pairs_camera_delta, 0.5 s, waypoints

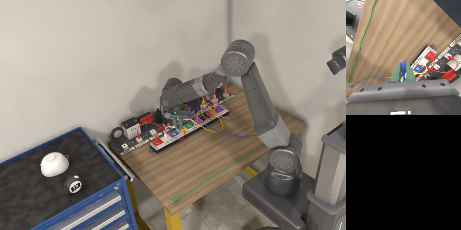R 28 52 1624, 12 73 67, -95 -10 28, 13. Base. Camera 1205, -9 -80 -59

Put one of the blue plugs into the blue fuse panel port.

position x=-21 y=-37 z=+87 rotation rx=+15.6 ry=-11.4 rz=-11.5 grip=-13 | base forward=+0 left=+0 turn_left=+0.0
